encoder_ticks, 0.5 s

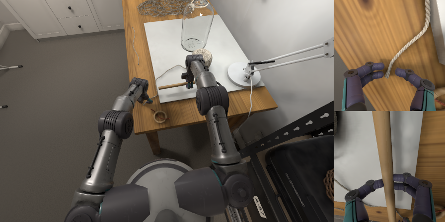R joints 111 2 -6 40 6 -63 174, 494 -211 817, 14 0 -99, -99 -2 -14, 11, tips 0 -12 84, 8 10 84, -8 10 84. L joints 103 -18 11 38 -10 -57 86, 465 22 758, 14 -2 -99, -47 -88 -5, 15, tips 0 14 84, 8 -13 85, -8 -13 85. Torso joints 192. Camera 44 -13 1413, 47 -9 -88, -19 -98 0
3310,2066,1985,2504,2111,1335,4023,11,0,-12,84,8,10,84,-8,10,84,3219,1841,2169,2477,1940,1399,3029,15,0,14,84,8,-13,85,-8,-13,85,192

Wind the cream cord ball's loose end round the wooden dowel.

3310,2066,1985,2505,2111,1335,4022,0,0,-3,77,8,1,80,-8,1,79,3193,1850,2195,2438,1917,1382,2867,16,0,14,84,8,-13,84,-8,-13,85,192
